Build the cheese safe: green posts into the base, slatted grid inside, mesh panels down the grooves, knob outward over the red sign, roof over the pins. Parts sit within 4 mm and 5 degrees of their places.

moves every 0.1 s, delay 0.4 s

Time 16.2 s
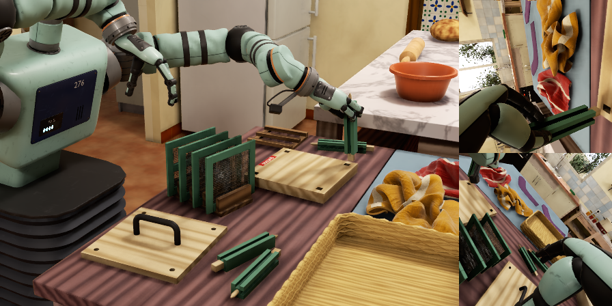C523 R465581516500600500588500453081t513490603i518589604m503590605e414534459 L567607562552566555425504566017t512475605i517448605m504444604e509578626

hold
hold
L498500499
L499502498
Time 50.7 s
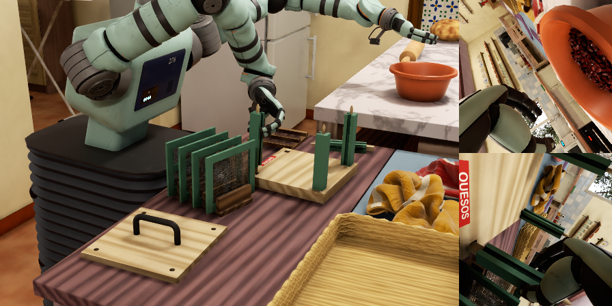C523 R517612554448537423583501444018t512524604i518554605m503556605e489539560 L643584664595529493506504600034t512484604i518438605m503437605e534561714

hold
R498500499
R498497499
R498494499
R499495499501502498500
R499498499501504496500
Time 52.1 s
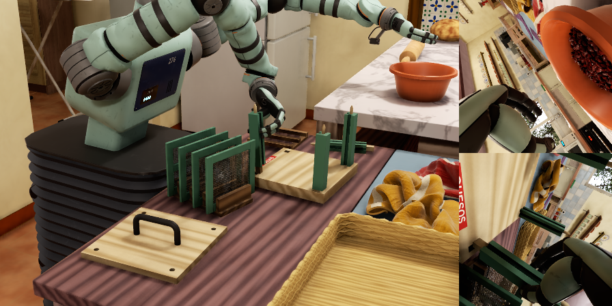C523 R517613553446539425581498441017t511525604i517554605m502555604e490540560 L643583665595529493506504600034t512484604i518438605m503437605e534561714

hold
R498498499
R499495499t507517495
R499493499
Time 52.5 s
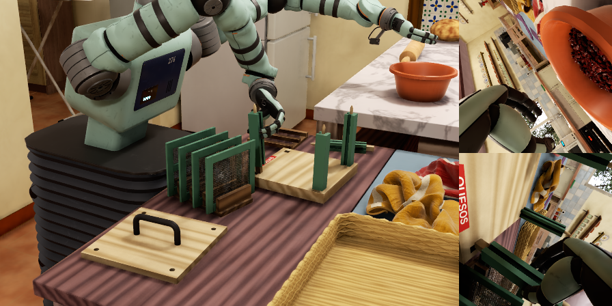C523 R517613553446539425581498441017t510525604i517554605m502556604e490540560 L643584664595529493506504600034t512484604i518438605m503437605e534561714

R498492500
R498494500
Rt500517495
hold
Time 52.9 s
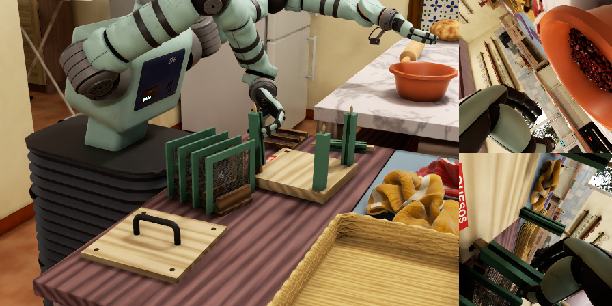C523 R517613553446539425581498441017t512525604i518554605m503555605e490540560 L643584664595529493506504600034t512484604i518438605m503437605e534561714

hold
R498499499501500502500
R498498500502499505500
R499498500503499507500
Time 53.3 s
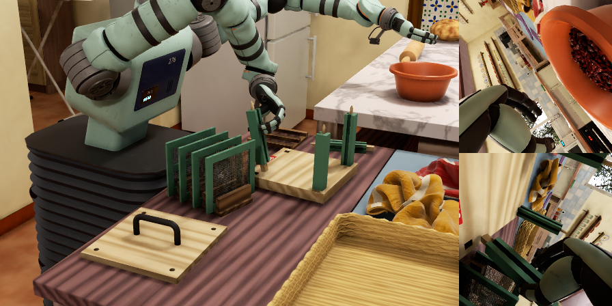C523 R517611553446540426581498441017t515525604i518555605m503554604e489538560 L643584665595529493506504600034t512484604i518438605m503437605e534561714

R499498499503499508500
R499499499503499508500e502504493
R498499499503499507500
R498499499503499505500t499517494
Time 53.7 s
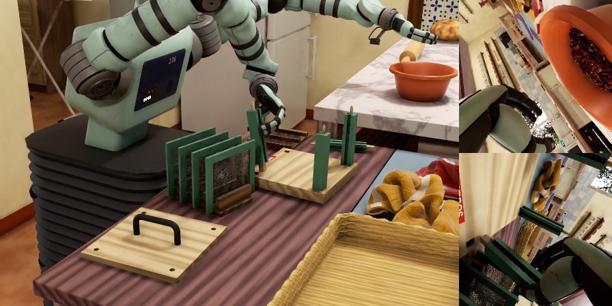C523 R517611553445539426581502441017t514525605i518555605m503554604e489538560 L643584664595529493506504600034t512484604i518438605m503437605e534561714

R498498499502500504500
hold
R499499500
hold
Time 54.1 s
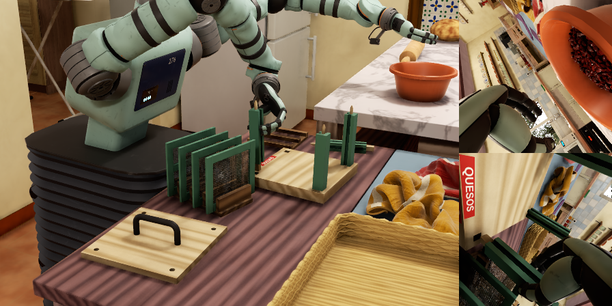C523 R517610553442535427581516443017t514525605i518555605m503554604e488538557 L643584664595529493506504600034t512484604i518438605m503437605e534561714

hold
R499501500498500498500
R499504500496501496500
R499505500
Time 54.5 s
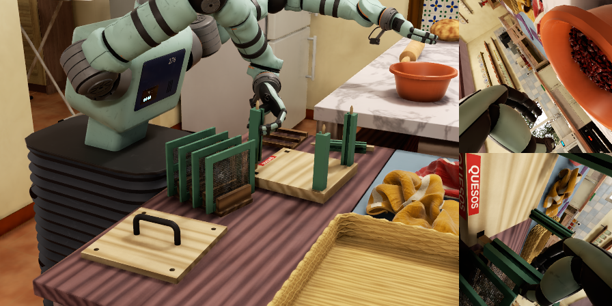C523 R517610553441534427580519443017t513525604i518555605m503555605e489538557 L643584664595529493506504600034t512484604i518438605m503437605e534561714

R499504500
R498503500
R498503499
hold
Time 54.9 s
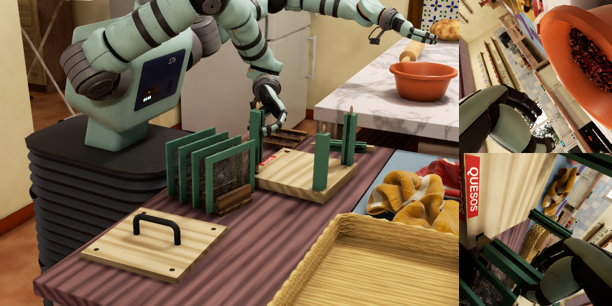C523 R517612553441534427580515442017t513525604i518555605m503555605e489539559 L643584664595529493506504600034t512484604i518438605m503437605e534561714

hold
hold
R499502500t502525490i499485494m501491496
R499504501t503530486i499481492m501489495
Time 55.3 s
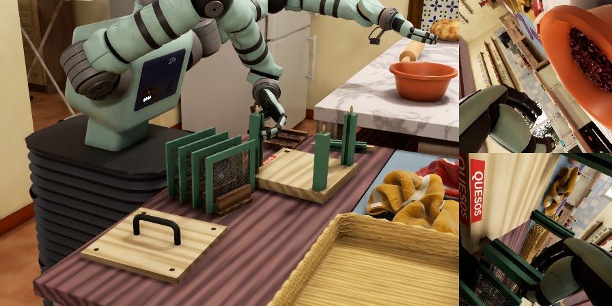C523 R517614553441534426580514442017t513525604i518554605m503555605e490541559 L643584664595529493506504600034t512484604i518438605m503437605e534561714

R499505501t504531486i499480492m501488495
R499505500
R499505499
R499505499
R498506499500501499500
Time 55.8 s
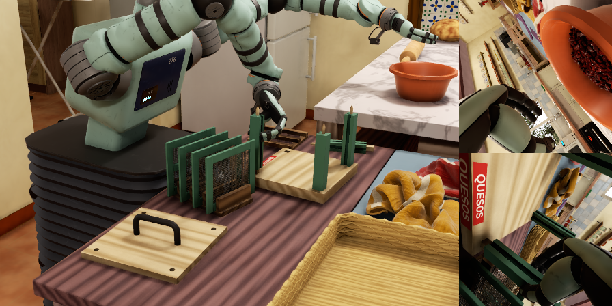C523 R517615554441534426580514442016t512525604i516554604m503555604e491542559 L643584664595529493506504600034t512484604i518438605m503437605e534561714

R498506499t506532485i503482493
R498505499500500500500
R498506499
Ri500481492m500490496
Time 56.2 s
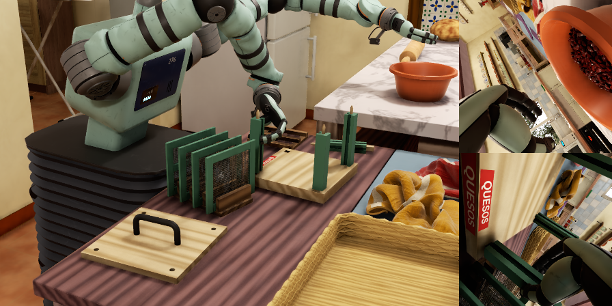C523 R517617554441534426580514442016t511525604i514553604m503554604e492543559 L643584664595529493506504600034t512484604i518438605m503437605e534561714

hold
hold
hold
R499503500t506525490i498485495m501492498
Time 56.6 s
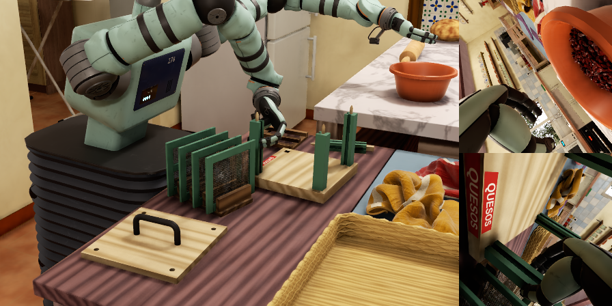C523 R517618554441534427580512441017t510525604i518554605m503554604e493545560 L642583665595529493506504600034t512484604i518438605m503437605e534561714

R499502499t502509498i499495499m501497500
Rt500499500i500501500m500501500
Ri501501500
R498499500t501499500i501502500m500502500
R498495500t501499500i501502500m500502500
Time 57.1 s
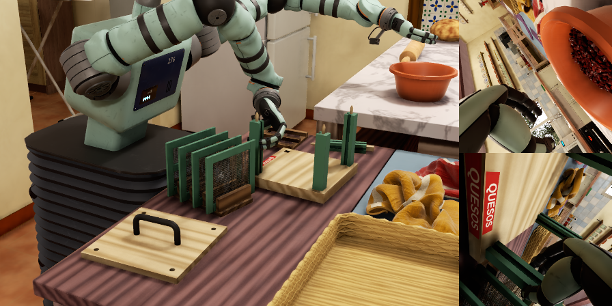C523 R517619553441534427580512441017t508524604i519554605m502554604e493545560 L643584664595529493506504600034t512484604i518438605m503437605e534561714

R498487500t502494500i500506500m500506500
R498477500500500499500t503493500i499507500m500507500
R498466499t503495500m501504501e488480500
R498459499t503498500i499501500e485477500
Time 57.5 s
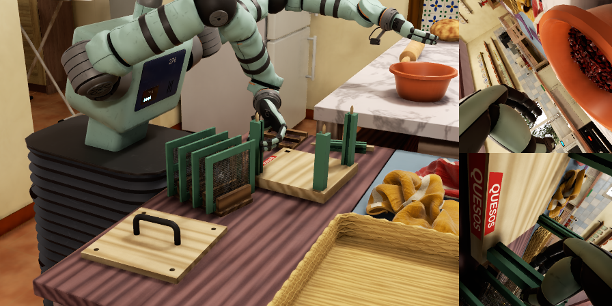C523 R517619553441534427580513442023t509521604i519556605m502557605e492545559 L643584664595529493506504600034t512484604i518438605m503437605e534561714

R498453498t502501500e480472502
R497449495499501500500t501501500i499499500e476470502
R491454484499503500500e476474494
R486463471500505500500e476478484
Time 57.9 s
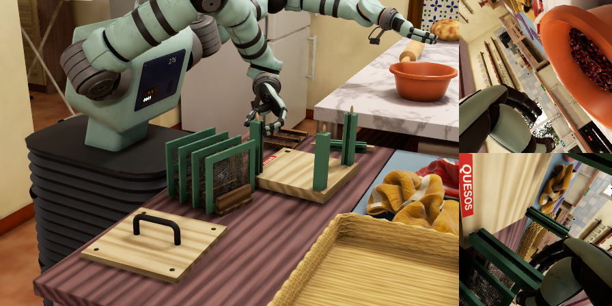C523 R517608553441534427580513442034t511516604i519563605m503562605e489538559 L643584664595529493506504600034t512484604i518438605m503437605e534561714

R482477460500507501500e480486476
R478490453499508501500e483493470
R478497451499508500500
R478499452500508500500
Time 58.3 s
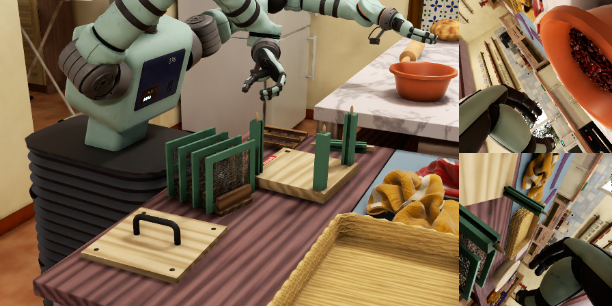C523 R515587548439534428578512439033t512516604i518562605m503562605e477525558 L643584665595529493506504600034t512484604i518438605m503437605e534561714

R477499452500508500500
R476499451499508500500e483502470
R476499451499508500500e482504470
R478500451500507500500
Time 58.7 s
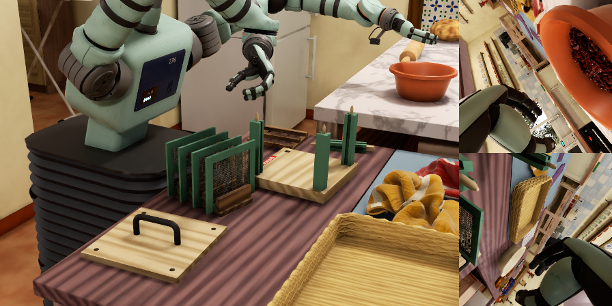C523 R506583528431534436571513430033t512516604i518562605m503562605e468519545 L643584664595529493506504600034t512484604i518438605m503437605e534561714

R480500455500507500500
R481499461499506500500
R485499469499505500500e489508480
R488499476499504500500e491511479
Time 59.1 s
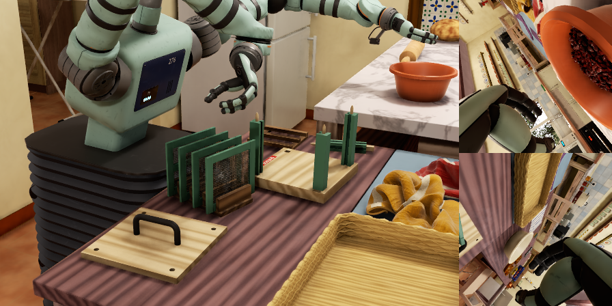C523 R495583507424534445561513422033t512516604i518562605m503562605e459519531 L643584664595529493506504600034t512484604i518438605m503437605e534561714

R493499486e496507488
R497499495
hold
hold
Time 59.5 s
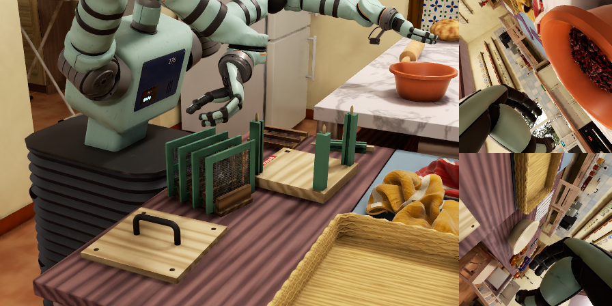C523 R488583492419534452554513417033t512516604i518562605m503562605e451521522 L643583664595529493506504600034t512484604i518438605m503437605e534561714

L498498499
L496498493500502501500
L489499478498506504500
L479500459496512507500e507501493
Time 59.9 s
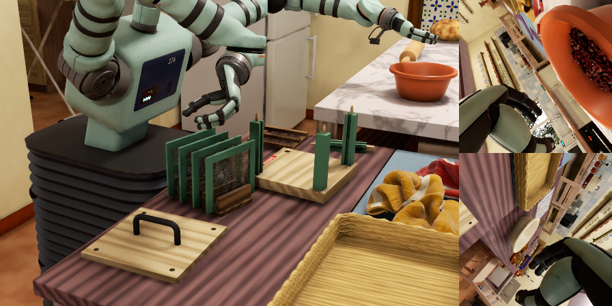C523 R487583489418534453553513416033t512516604i518562605m503562605e449523519 L643584664595529493506504600034t512484604i518438605m503437605e534561714

L467502442496517512500e509505492
L454505431498521517500e511505489
L441507426500523521500e513506487
L430509429504523524500e514506485
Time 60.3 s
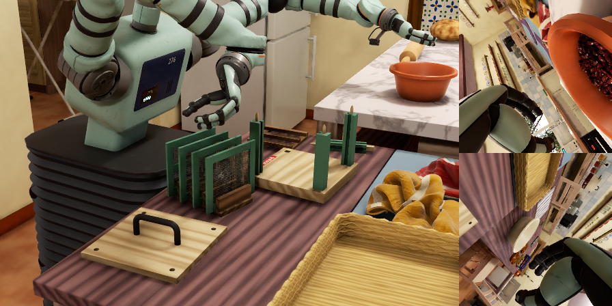C523 R487583489418533453554513416033t512516604i518562605m503562605e449523519 L640584657593533486512506599034t512484604i518438605m503437605e535561714

L424512438510521524500e515509484
L423512451514516523500e515511484
L429510465517508520500e514511485
Re503502499 L439507477518501515500e512513485
